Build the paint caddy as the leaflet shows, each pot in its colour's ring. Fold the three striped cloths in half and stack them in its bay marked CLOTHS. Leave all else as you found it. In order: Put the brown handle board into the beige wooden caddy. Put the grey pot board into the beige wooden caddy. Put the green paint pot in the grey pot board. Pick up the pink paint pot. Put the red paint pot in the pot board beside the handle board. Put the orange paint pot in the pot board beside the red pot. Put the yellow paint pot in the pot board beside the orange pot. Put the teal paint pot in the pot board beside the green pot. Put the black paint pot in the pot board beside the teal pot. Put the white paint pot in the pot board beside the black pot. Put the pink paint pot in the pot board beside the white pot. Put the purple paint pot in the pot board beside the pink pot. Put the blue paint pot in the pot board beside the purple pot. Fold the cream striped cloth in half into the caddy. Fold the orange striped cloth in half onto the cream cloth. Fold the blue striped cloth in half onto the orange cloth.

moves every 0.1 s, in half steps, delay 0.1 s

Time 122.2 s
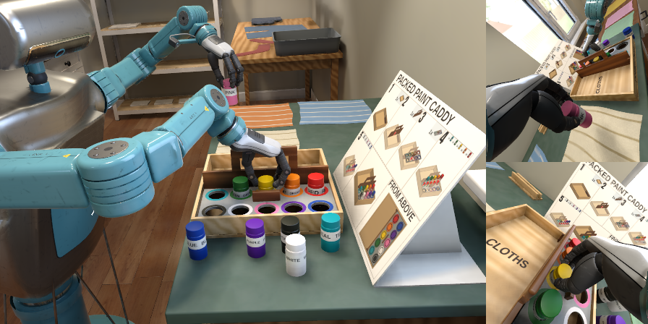C525 R503610461502599514600498495029t515524624i521567625m504567625e448566388 L484576546518598489433521571029t515477624i521433625m504432625e408571600

hold
hold
hold
hold
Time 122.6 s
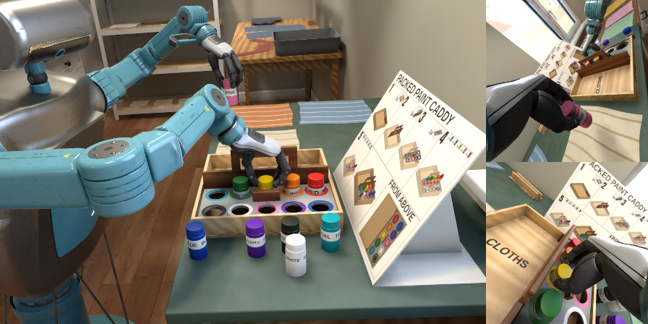C525 R503610461502599514600498495029t515524624i521567625m504567625e448566388 L484576546518598489433521571029t515477624i521433625m504432625e408571600

Rt501514497m501495499
Rt500507499i500496499m500498500
Rt500499500i500501500m500500499
Rt500499500i500501500m500501500
Rt500498500i500502500m500502500
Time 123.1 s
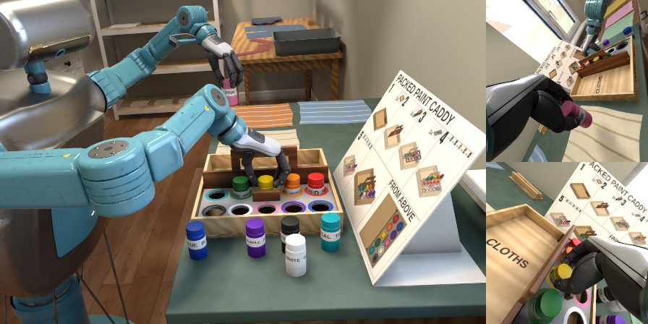C525 R503610461502599514600498495031t515522624i521569625m504568625e448566388 L484576546518598489433521571029t515477624i521433625m504432625e408571600

Rt500498500i500502500m500502500
Rt500498500i500502500m500503500
hold
Rm500502500
